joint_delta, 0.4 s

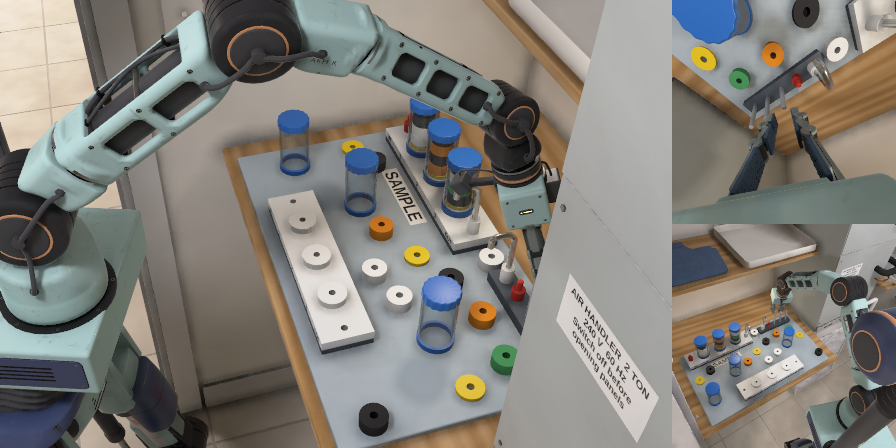R joints -6 45 12 81 -22 38 29, 688 142 147, 33 -1 -94, 0 100 -1, 26. Torso joints 424. Base. Camera 430 -692 989, -4 73 -68, 100 6 1

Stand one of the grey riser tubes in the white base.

R497502495506497484506500 B500500500
